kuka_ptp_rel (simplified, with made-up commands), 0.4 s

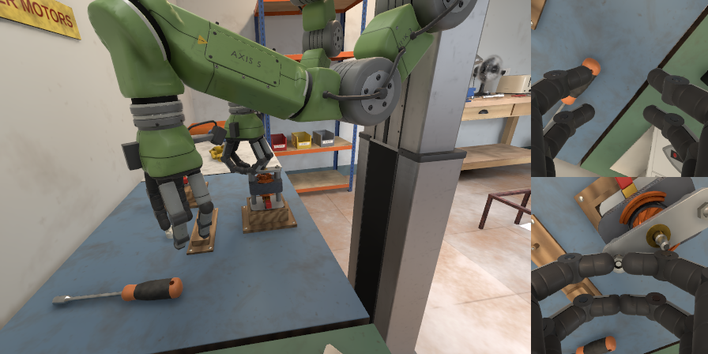R joints -45 -28 51 87 124 143 19, 304 29 961, -1 0 -100, -87 49 1, 4, tips 18 -11 129, 18 10 128, -18 6 127, -18 -6 127. L joints 13 -25 54 83 60 -148 -10, 411 273 981, 0 0 -100, -54 84 0, 45, tips 18 30 146, 18 -31 147, -18 -30 146, -18 30 147. Torso joints 844. Base. Camera 311 593 1174, -8 -93 -37, -99 11 -6

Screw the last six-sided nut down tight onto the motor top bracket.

R: PTP_REL {A1 2.32, A2 4.08, A3 -7.67, A4 5.88, A5 -3.45, A6 4.53, A7 36.11}
R: GRIP(0.0)
R: SET_thumb({thumb_x 0.0, thumb_y -1.5, thumb_z 0.9})
R: SET_index({index_x 0.0, index_y 1.7, index_z 1.0})
R: SET_middle({middle_x 0.0, middle_y 1.5, middle_z 0.9})
R: SET_ring({ring_x 0.0, ring_y -2.5, ring_z 0.9})
L: PTP_REL {A1 0.02, A2 0.05, A3 -0.01, A4 -0.04, A5 0.01, A6 0.00, A7 -0.02}
L: GRIP(44.5)
